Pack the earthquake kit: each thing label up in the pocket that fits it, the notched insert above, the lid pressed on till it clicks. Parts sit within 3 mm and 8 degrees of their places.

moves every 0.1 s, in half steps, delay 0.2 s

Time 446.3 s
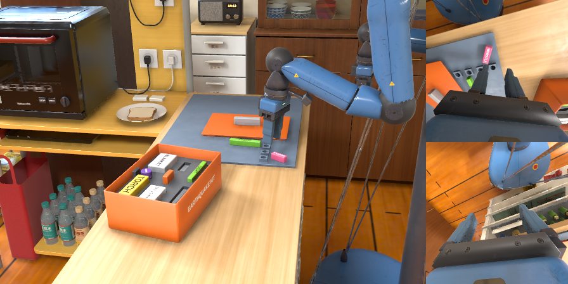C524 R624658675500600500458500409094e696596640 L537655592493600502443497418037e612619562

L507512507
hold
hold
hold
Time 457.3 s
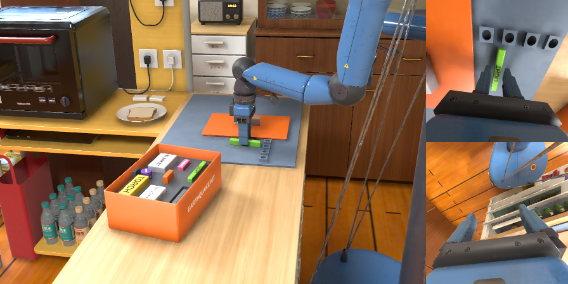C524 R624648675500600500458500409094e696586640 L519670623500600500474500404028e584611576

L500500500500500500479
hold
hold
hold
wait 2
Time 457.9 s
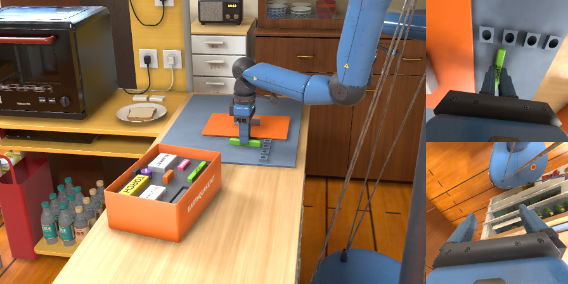C524 R624648675500600500458500409094e696586640 L519670623500600500474500404014e584611576

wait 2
L500480500
L499458498501498502500
L496432491504496502500
L492410477502492503500
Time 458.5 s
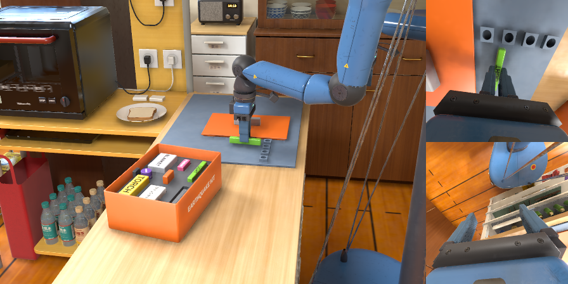C524 R624648675500600500458500409094e696586640 L519667624500600500474500404013e584611576

L480404451502480503500
L466410422502468503500
L457438397502460503500
L450466382500454504500
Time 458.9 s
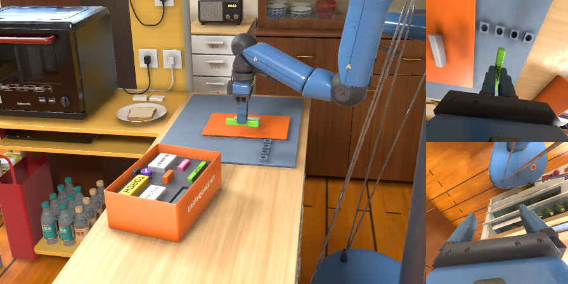C524 R624648675500600500458500409094e696586640 L516648616497600503485502401013e585611575

L448486374499450503500
L446496375498450501500
L446502375497450499500
L446504375498450497500
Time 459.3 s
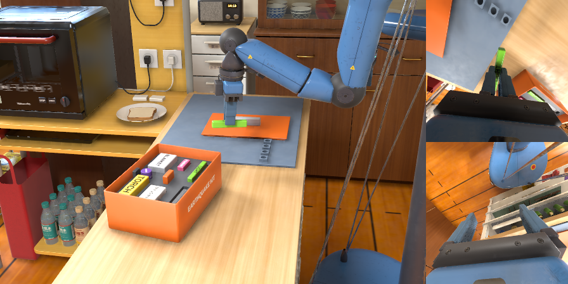C524 R624648675500600500458500409094e696586640 L507641594494600503515504401013e583611573

L446504375498450494500
L446502375500450496500
L445502374500450496500
L447502373500450496500
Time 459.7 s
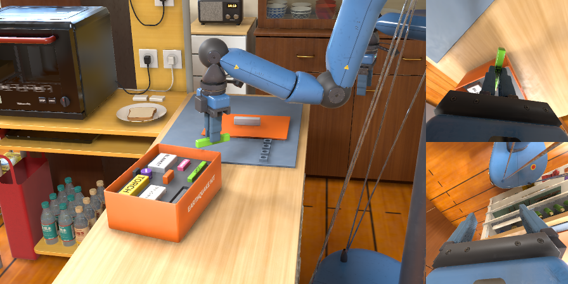C524 R624648675500600500458500409094e696586640 L495642567496600501550503413013e573609569

L447502373499450498500
L448500379499452498500
L453500390499456498500
L461504406499462498500
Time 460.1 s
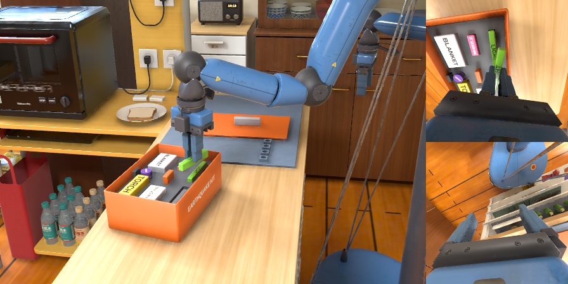C524 R624648675500600500458500409094e696586640 L483642539499600501578501438013e558604560

L474520438498476501500
L486536466498486501500
L494542487
L500536496
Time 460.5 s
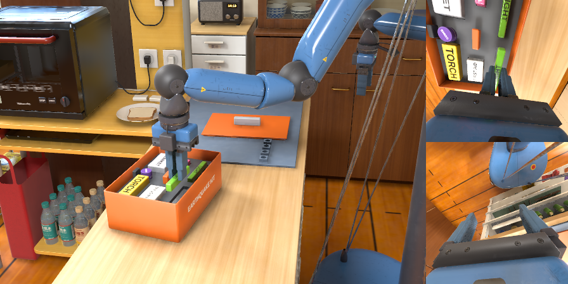C524 R624648675500600500458500409094e696586640 L474645519500600501592500462013e547597551

L500522500
L500508500
L500502500
hold
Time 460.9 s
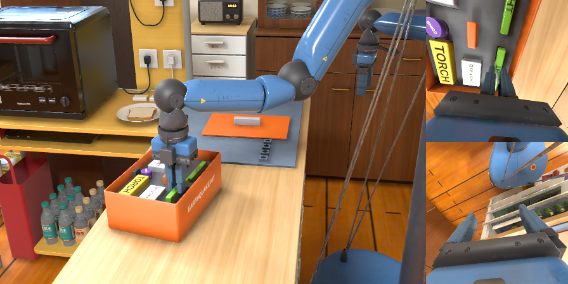C524 R624648675500600500458500409094e696586640 L474652518500600500593500463013e547597550

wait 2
L500500500
L500502500500498500500
L499504498
L499508498
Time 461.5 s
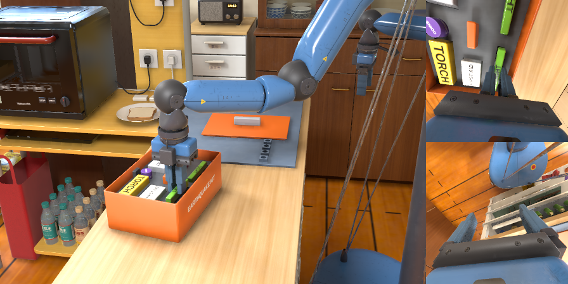C524 R624648675500600500458500409094e696586640 L474652518500600500593500464013e547597550

L500510500
L501510502
L501510502
L500510500
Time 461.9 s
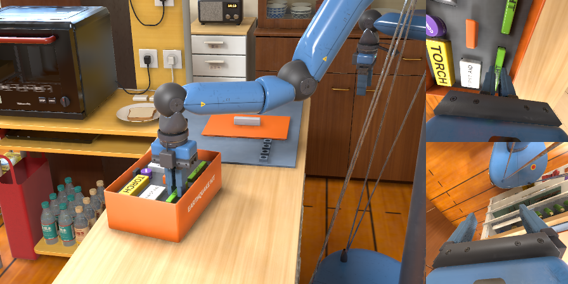C524 R624648675500600500458500409094e696586640 L474654518500600500593500464013e547597550

hold
hold
hold
L499500498
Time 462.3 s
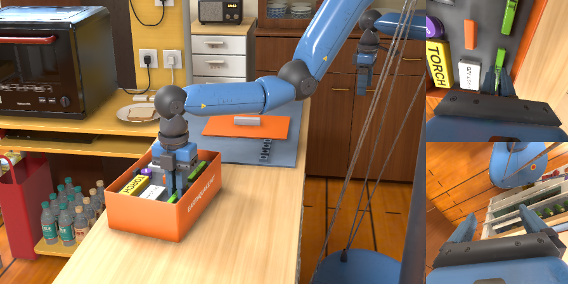C524 R624648675500600500458500409094e696586640 L474655518500600500593500464013e547597550

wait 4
L501502502500500500512
hold
hold
hold
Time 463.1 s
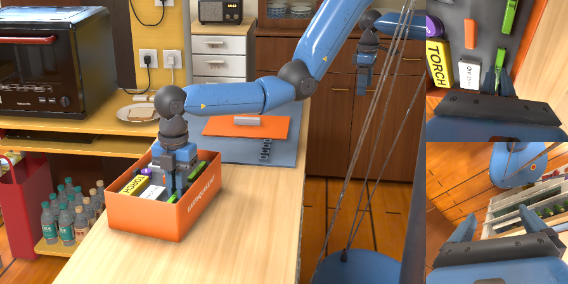C524 R624648675500600500458500409094e696586640 L474655518500600500593500464013e547597550

hold
hold
hold
hold
L502480499500500500507
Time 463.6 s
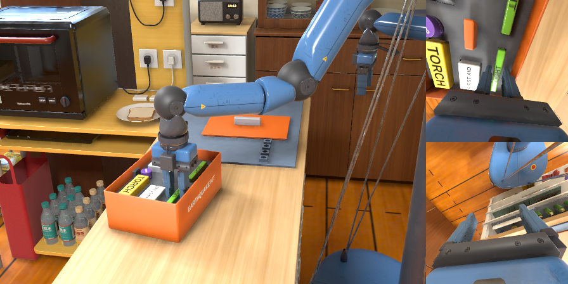C524 R624648675500600500458500409094e696586640 L474655518500600500593500464025e547597550

L502462499
L502450503
L503450512500504500500
L512468537500512500500
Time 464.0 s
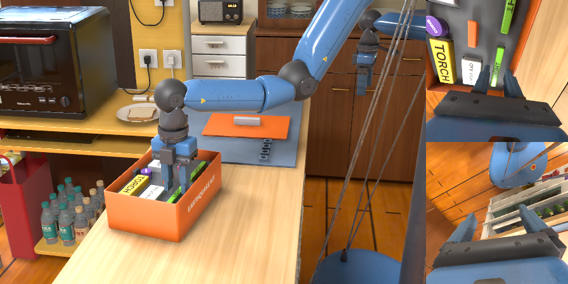C524 R624648675500600500458500409094e696586640 L474651518500600500593500464032e547597550

L524490568500518500500
L533500600500526500500
L540500622500534500500
L546500630500538500500
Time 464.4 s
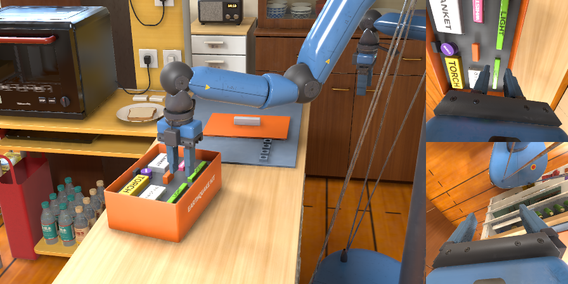C524 R624648675500600501458501409094e696586640 L477644526499600500590501457032e551600554

L547500632502538499500
L547500632502536499500
L545502633500538500500
L545502633500538500500
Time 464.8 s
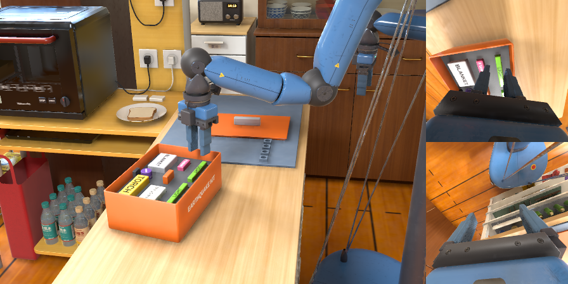C524 R624648675500600500458500409094e696586640 L488644557499600500573500432032e563606565

L545500633502538499500
L545500633502538499500
L545502633502536499500
L545508633502536499500
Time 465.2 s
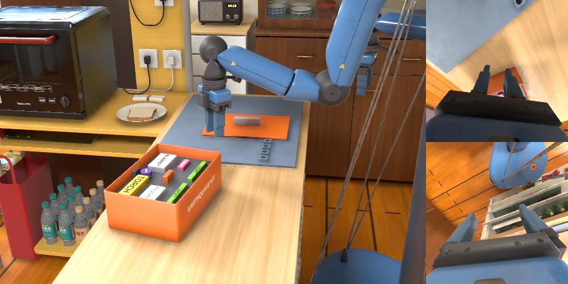C524 R624648675500600501458501409094e696586640 L496644583499600499553500415032e573609573

L543514634502538499500
L544524636502538499500
L544532636502538499500
L543538634502538499500
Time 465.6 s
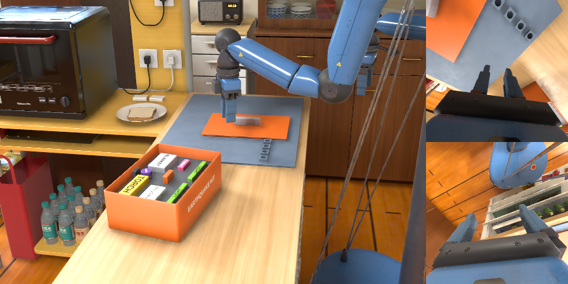C524 R624648675500600501458501409094e696586640 L508646615499600500524500403032e576610578

L544540631502538499500
L542536625502534499500
L538530614502530499500
L527520583502522499500
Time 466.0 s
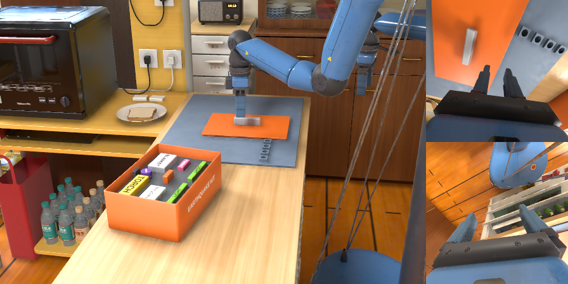C524 R624648675500600500458501409094e696586640 L518655644500600499496499400032e575608587

L515512550502514499500
L505506523503508501500
L501502509
hold
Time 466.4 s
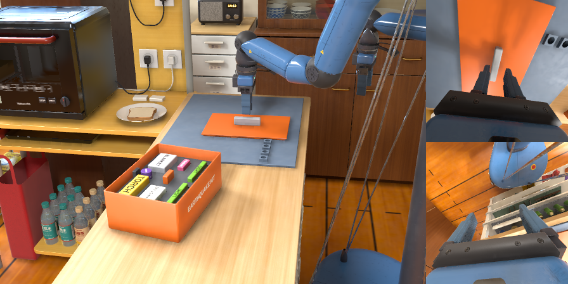C524 R624648675500600500458500409094e696586640 L523658659500600499482499402032e572605596

hold
hold
L500512500
L502526499499500498500
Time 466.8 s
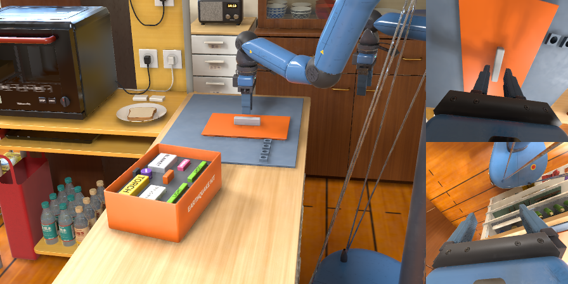C524 R624648675500600500458500409094e696586640 L523659660500600500480500402032e572605597

L501538497
L500542500
L500534500
L500522500
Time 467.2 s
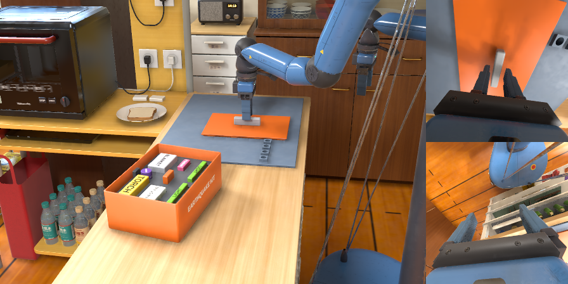C524 R624648675500600500458500409094e696586640 L523664660501600500481500402032e572605597

L500510500
hold
L500500500
hold
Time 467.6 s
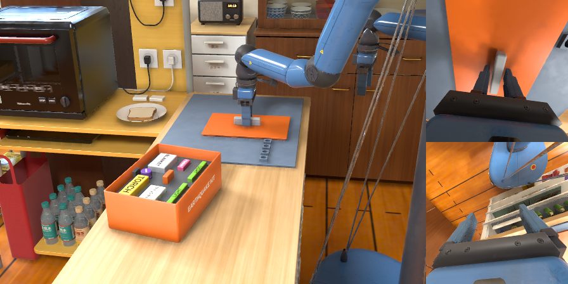C524 R624648675500600500458500409094e696586640 L523669660500600500481500402032e572605597

L500500500500500500477
hold
hold
hold
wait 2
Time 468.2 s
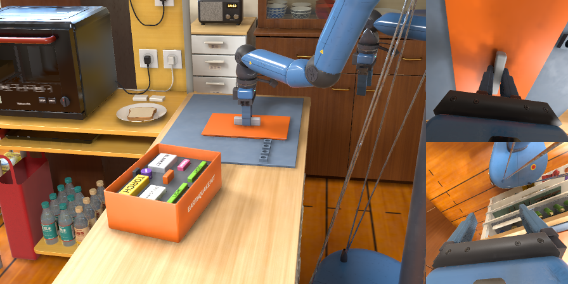C524 R624648675500600500458500409094e696586640 L523670660500600500481500402020e572605597

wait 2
L500478500501500502500
L500452496
L493420485504494502500
L483394466504488502500
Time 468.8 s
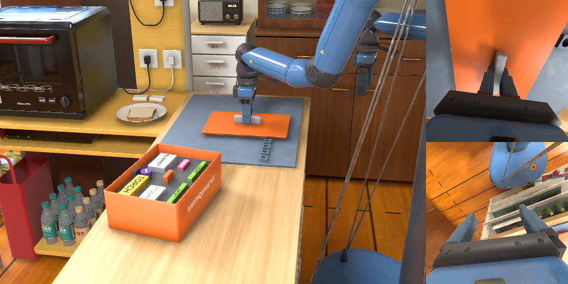C524 R624648675500600500458500409094e696586640 L523668660500600500481500402018e572605596

L470386431505478504500
L456396402506468506500
L449424383507462507500
L442454373505458508500
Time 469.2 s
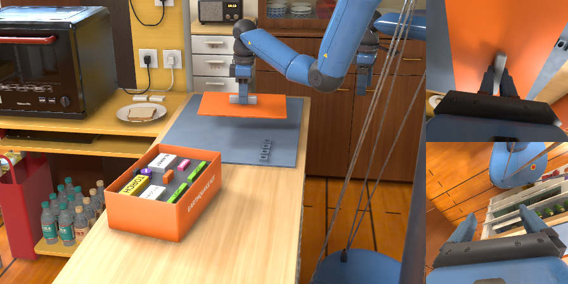C524 R624648675500600500458500409094e696586640 L518644649497600504493504400018e573607592

L440478370503458505500
L440490370499458503500
L439498373498456501500
L439502373497456499500
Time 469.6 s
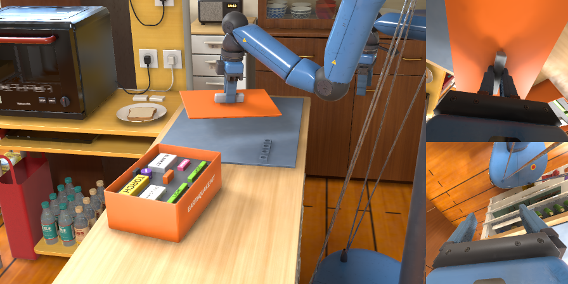C524 R624648675500600500458500409094e696586640 L506636621491599507523509403018e575609582

L438506371498458497500
L438508371498458494500
L438510371497456492500
L438512371497456492500
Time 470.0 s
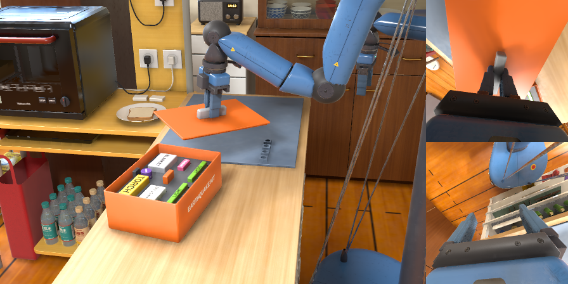C524 R624648675500600500458500409094e696586640 L493637594492600503553507415018e571609576

L439510368498458494500
L440508370498458494500
L439506373500458496500
L443504378499460498500
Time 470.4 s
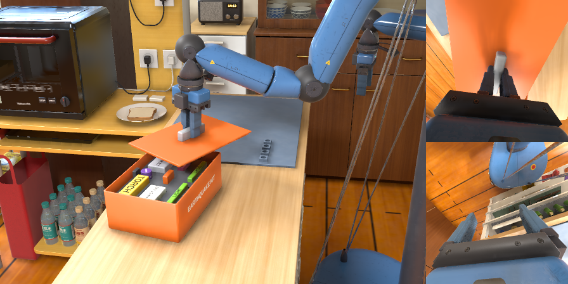C524 R624648675500600500458500409094e696586640 L479639566497600501577503437018e559605570

L454500399499468498500
L467502426499476498500
L480510458498486501500
L492518484498494501500
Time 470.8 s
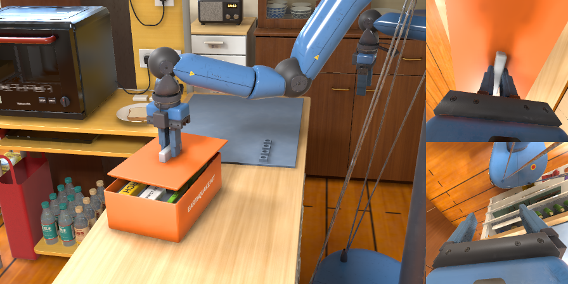C524 R624648675500600500458500409094e696586640 L468641542500600501591500459018e546598560

L498512497
hold
L500498500
hold
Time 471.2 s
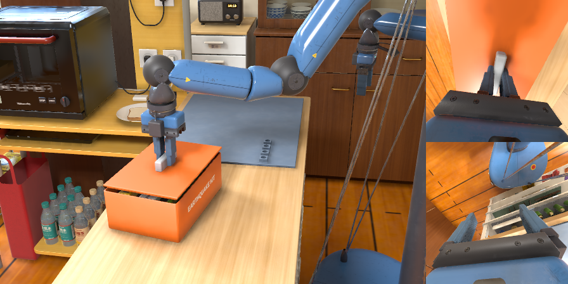C524 R624648675500600500458500409094e696586640 L466644539500600500593500464018e543596558

hold
hold
L500500500
L500502500
L500502500502500499500
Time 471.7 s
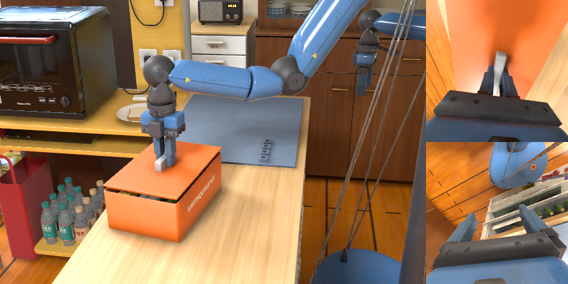C524 R624648675500600500458501409094e696586640 L466644538500600500593500464018e543596558

L500506500
L500510500
L502510499
L503510501
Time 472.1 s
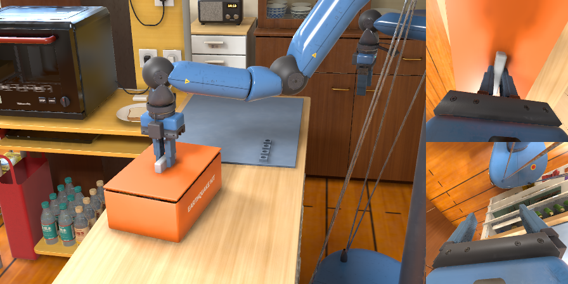C524 R624648675500600500458500409094e696586640 L466645538501600501593500464018e543595557

L502506503
hold
hold
L501508502
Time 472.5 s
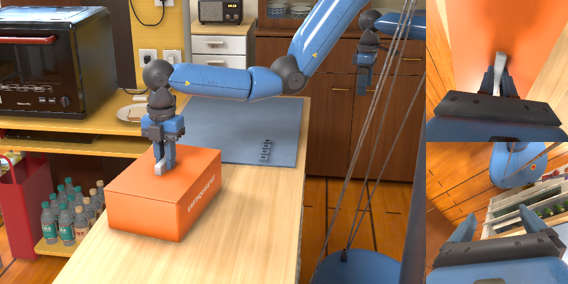C524 R624648675500600500458500409094e696586640 L466646538500600500593500464018e543595557

L501512502
L501516502
L501522502
L503526501
L503532501
